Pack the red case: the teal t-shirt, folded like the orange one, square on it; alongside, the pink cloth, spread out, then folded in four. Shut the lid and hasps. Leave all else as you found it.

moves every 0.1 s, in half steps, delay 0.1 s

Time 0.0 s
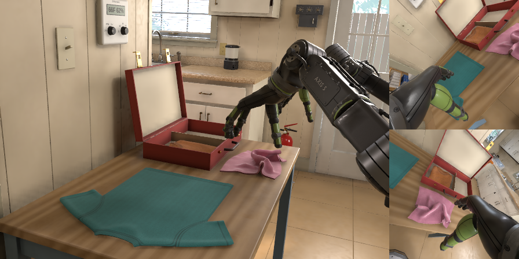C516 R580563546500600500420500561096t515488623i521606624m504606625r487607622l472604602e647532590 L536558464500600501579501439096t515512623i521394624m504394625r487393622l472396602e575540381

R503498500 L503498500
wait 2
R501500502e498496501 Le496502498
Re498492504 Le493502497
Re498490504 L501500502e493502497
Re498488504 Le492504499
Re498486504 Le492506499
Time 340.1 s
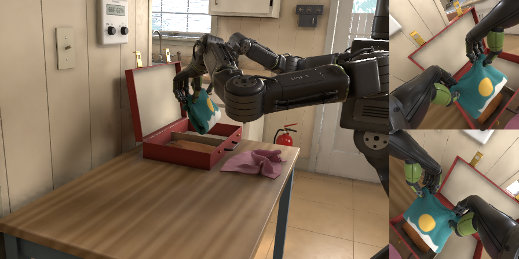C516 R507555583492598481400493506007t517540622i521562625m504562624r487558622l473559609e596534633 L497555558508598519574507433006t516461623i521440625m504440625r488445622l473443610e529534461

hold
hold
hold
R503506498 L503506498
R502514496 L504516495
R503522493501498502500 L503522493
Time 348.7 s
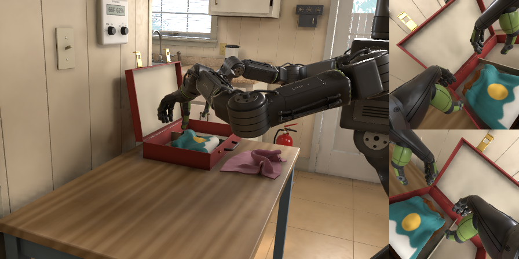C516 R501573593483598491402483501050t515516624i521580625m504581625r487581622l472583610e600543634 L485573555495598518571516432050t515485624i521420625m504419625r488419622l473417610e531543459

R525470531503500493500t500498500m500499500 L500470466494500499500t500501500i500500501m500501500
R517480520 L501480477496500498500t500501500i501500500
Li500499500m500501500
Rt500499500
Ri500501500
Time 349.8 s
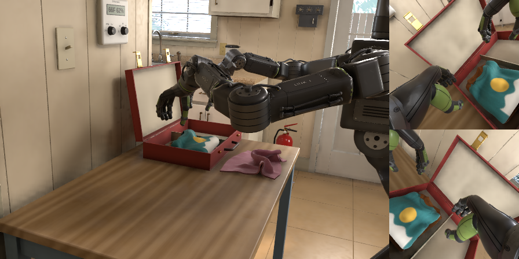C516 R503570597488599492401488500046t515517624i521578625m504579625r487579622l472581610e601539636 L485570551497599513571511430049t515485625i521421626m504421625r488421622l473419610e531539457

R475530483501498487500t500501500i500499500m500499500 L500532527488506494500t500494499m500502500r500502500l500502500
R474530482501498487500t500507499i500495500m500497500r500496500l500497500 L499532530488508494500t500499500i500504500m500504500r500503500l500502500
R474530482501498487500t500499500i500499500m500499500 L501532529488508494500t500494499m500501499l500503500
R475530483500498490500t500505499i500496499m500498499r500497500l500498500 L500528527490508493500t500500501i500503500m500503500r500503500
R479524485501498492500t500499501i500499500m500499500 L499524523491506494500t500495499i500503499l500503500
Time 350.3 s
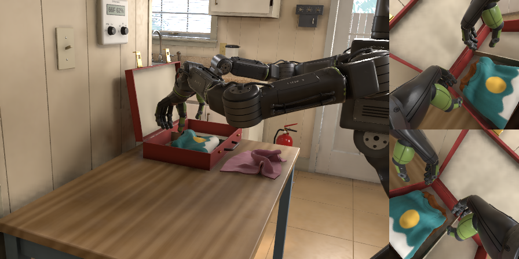C516 R496579592501600492400501498034t515525624i521573625m504575625r487574622l472576610e591539627 L484579558505600501566498425037t515478624i521426626m504426625r488425622l473423610e529540469

R485516489500498493500t500504500i500497500m500499500 L500518517493504497500t500502501i500501500r500501500
R493508493t500498501i500501501m500500501 L503508508t500502500
Rt500496500m500498500 L503500500
Rm500498500 L504498499500500500500
hold
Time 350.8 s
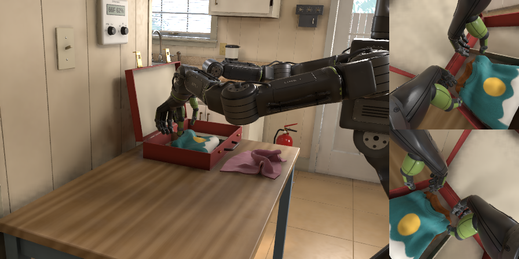C516 R492584590507599492400507497033t515525624i521572626m504574625r487573622l472575610e586540621 L484584561508600496563492423036t515478625i521428625m504428625r488427622l473425610e529540476

L503498500
R503506498500496500500 L503506500
R504514495500494500500 L504514502500502500500
R504520492500492500500 L506522501502502499500
R504524492498492501500 L507526500502502499500
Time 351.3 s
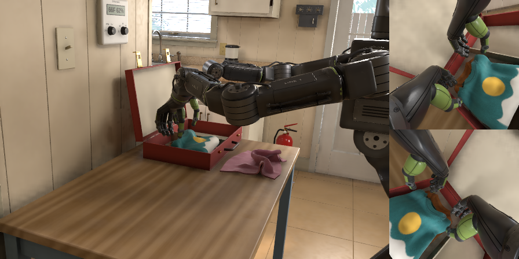C516 R493585590507599492400506494036t515522624i521572626m504573625r487573622l472575610e586541621 L484586562508600496563492423036t515479624i521428625m504428625r488427622l473425610e529541476

R505526494498494501500 L506530498
R506526498501496502500 L506528498
R506524498 L506524498
R506518498e499502498 L506520498
R504508499498500501500
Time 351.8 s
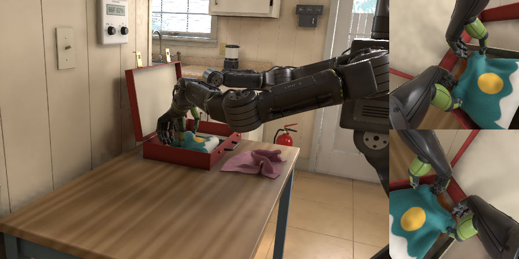C516 R493593588507599492401506489036t515522624i521572626m504573625r487573622l472575610e587544620 L485594562509600496562492422036t515479624i521428625m504428625r488427622l473425610e531545476

R503500500
hold
hold
Ri500499500r500497500l501496500 Lt500499500i500501500r500505500l499504500
Rt500505499i500496499m500499499r500494500l501493500 Lt501493499i500504500m500502500r500506500l499506500
Rt501511498i500493498m500497499 Lt501488498i500506499m500503499
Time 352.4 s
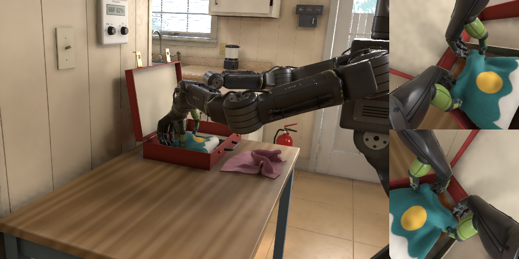C516 R493594588506599492401505489035t515522624i521572626m504573625r487572622l472574610e588544620 L485595562509600496562492422036t515479624i521428625m504428625r488428622l473426610e531546476

Rt501514497i500492498m500496499 Lt501485497i500508498m500504499r500503500l500503500
Rr500498500 Li500507498m500504499r500503500l500503500
Rt500506499i500496500m500497500r500498500l500498500 Lt500493498i500505499m500504500r500503500l500503500
Rt500504500i500497500m500497500r500497500l500497500 Lt500495499i500504500m500504500r500503500l500503500
Ri500497500r500497500 Lr500503500l500503500
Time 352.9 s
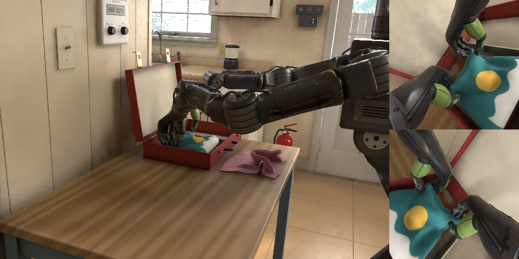C516 R493594588506599492401505489015t516536621i521563624m504568624r487566622l473568610e588544620 L485595562509600496562492422014t516464622i521437624m504433624r488435622l472433610e531546476

Rt500504499i500496499m500497500r500497500l500497500 Lt500496499i500503499m500503499r500503500l500503500
Rt500504499i500496499m500497500r500497500l500497500 L502500499502500499500t500495499i500504499m500503499r500503500l500503500
Rt500504499i500496499m500497500r500497500l500497500 Li500504499
Rt500504499 Lm500502500
R502498499i500496500m500498500r500498500l500498500 Lt500496499i500504499m500502500r500501500l500502500
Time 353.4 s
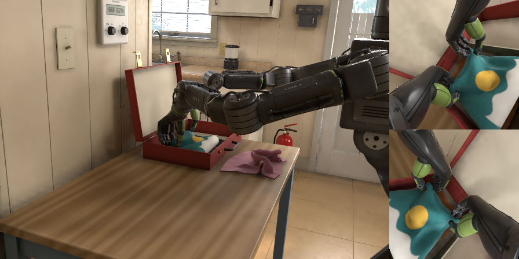C516 R493594588506599492401505489008t516539621i521560624m504564624r487561622l473563610e588544620 L485595562509600497562492422008t516461622i521439624m504437624r488440622l472437610e531546476

Rt500503499 Lt500495499m500502500r500502500
R503498498500498500500t500503500m500498500r500498500l500498500 Li500505499m500502500
Rt500504499i500496499m500498500 Ll500501500
Rt500505499m500498500r500498500l500498500 Lt500494498m500503499r500501500l500501500
Ri500495499m500497500r500498500 Li499506499r500502500l500502500
Rl500498500
Rt500505498m500497499r500498500 Lm500503500
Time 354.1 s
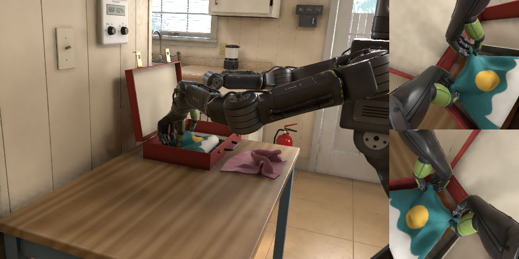C516 R493594588506599492401506489003t516541622i521558625m504560625r487557622l473559610e588544620 L485595562509600497562492422006t516461622i521440625m504439624r488443622l472441610e531546476

Rt500506498i499494498l500498500 Lt501493498i500506498
Lr500501500l500501500
Lt501492498m500503499
Rm500498499r500499500 Li500506498
Li500507498r500501500l500501500
Lt500491497m500503499
Lr500501500l500501500
Lm500504499
R503496500 L504496499
R503492500 L504492499501500502500r500501500l500501500
R504486499500500503500 L503486498i499508498
R504482499498502504500 L503482498502500503500e496490495
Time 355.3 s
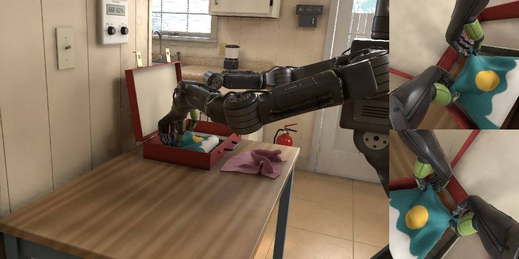C516 R493594588507599492401506489002t516541622i520557625m504559624r487555622l472557610e588544620 L485595562509600497562492422005t516461623i522441625m504441625r488446622l473443610e531546475

R504480499498502504500 L503478498505500504500t500490497
R506478498499500506500 L503476498505500504500m501504499
R507476500500500507500 L502474496504500505500r500501500l500501500
R507476500 L503474498504500505500t501489496i500509497
R506476501499500506500 L503474498505500504500m500505498
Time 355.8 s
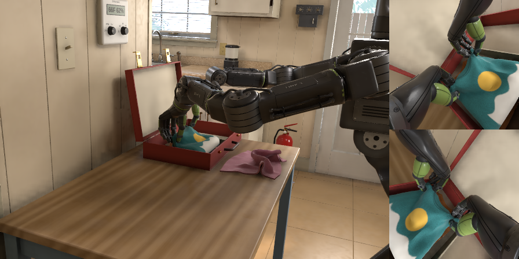C516 R494589588502600491401501489002t516541622i520557625m504559624r487555622l472557610e590543623 L485590561505600501562497422004t516461623i521441626m504441626r488446622l473444610e530544472

R506478501499502506500 L503476498504500502500
R504480499499502506500 L503478498504500502500
R504482499 L503480498502500503500l500501500
R504484499500500503500 L502484499502500503500
hold
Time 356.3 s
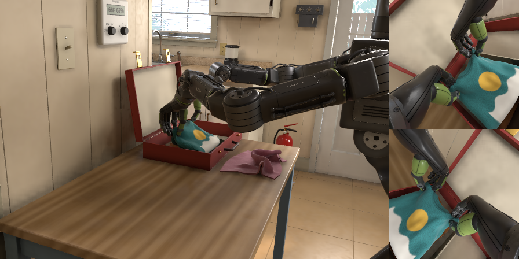C516 R495583588497599490401496490002t516541622i520557625m504559624r487555622l472557610e591542626 L486584561502600504563502422004t516461623i522442626m504441625r488447622l473445610e530543469

L502496499
hold
hold
hold
R503500500501500504500 L502500499501500504500
R502500499503500508500 L502502499503500508500
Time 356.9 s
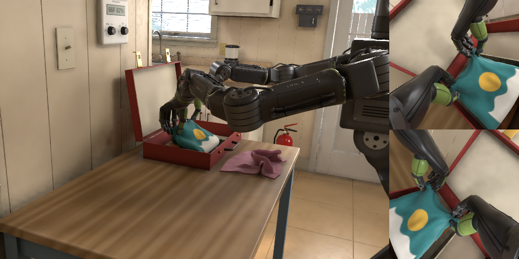C516 R495582588496599490401495490002t516541622i520557625m504559624r487555622l472557610e592542626 L485583561501600505563503422004t516461623i522442626m504441625r488447622l473446610e530543469

R503504500505500511500 L503504500505500511500
R500504500506500515500 L501504502506500515500
R500504500507500517500 L500504500507500517500
R503506500507500517500 L500504500507500517500
R501506502507500520500 L500506500507500517500
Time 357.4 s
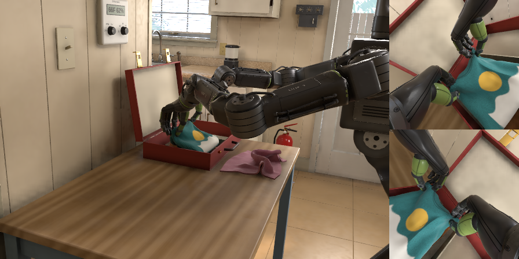C516 R494584589483599496402483490002t516541622i520557625m504559624r487555622l472557610e595545628 L484585561489599510562515423004t516460623i522442626m504441625r488447622l473446610e531545466

R500506500507500520500 L501506502508500519500
R500506500507500517500 L500506500507500517500
R501506502506500515500 L500506500506500515500
R501504502505500514500 L500504500505500514500
R502504499504500509500 L501504502504502509500
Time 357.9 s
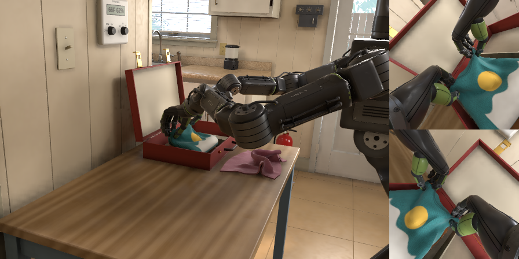C516 R493586589468595502406468488002t516541622i520557625m504559624r487555622l472557610e599551629 L483587562474595517558529424004t516460623i522441626m504441625r488447622l473446610e534550462

L500500500502500506500
hold
hold
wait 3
R498496501501498502500t501509497i500493498m500497499
R497496502t501513495i500491497m500496499 L500496500t500494498i499506498m500503499r500498500l499498500
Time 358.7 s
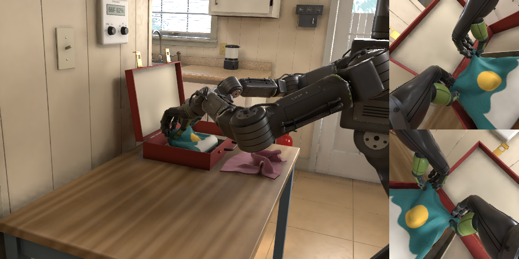C516 R493587589465594503407466488002t516541622i520557625m504559624r487555622l472557610e600552629 L483587562470594518557532425004t516460623i522441626m504441625r488447622l473446610e534552461

R500496503t501508498i500493498m500497500r500502500l500501500 L497496500t499501500i499502499m500500499r500495500l500495500
R500496503t500496501i500501499m500502500r500507500l500506500 L496496501501500502500t499509501i499496500m500495500r500492500l499490500
R500496503500502503500t499489502i500505500m500504500r500509500 Lt499510501i500495500r500491500l500492500e495492504
R498496501t499487502i500507500m500506500r500508500l500509500 L498496501t499509501i500494500m500495500r500492500l500493500
R498496501t499486502i500509501m500506501r500507500l500507500 L497494500t499507501i500495500m500496500r500493500l500494500
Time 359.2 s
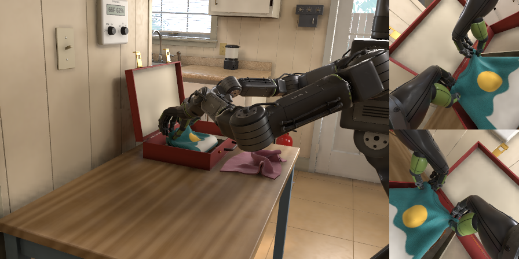C516 R491586590464593503407465487007t516538623i521559625m504561625r487561622l472562610e600552629 L482587562470594518557533425015t515468624i521438626m504437625r488439622l472437610e534551461

R497494502t500491501m500505500r500506500l500507500 L498494501t500505500i500495500m500495500r500494500l500494500
R500496503501498502500t500494500i500505500m500505500r500505500l500506500 L497496500501500502500t500504500i500495500m500495500r500495500l500494500
R500496503t500496500i500504500m500505500r500505500l500505500 L498496501t500503500m500496500r500496500l500495500
R500496503t500496500i500504500m500505500r500505500l500505500 L497498500t500504500i500495500m500495500r500495500l500495500
R498496501t500495500i500505500m500505500r500505500l500505500 L498496501t500504500i500496500m500496500r500496500l500495500
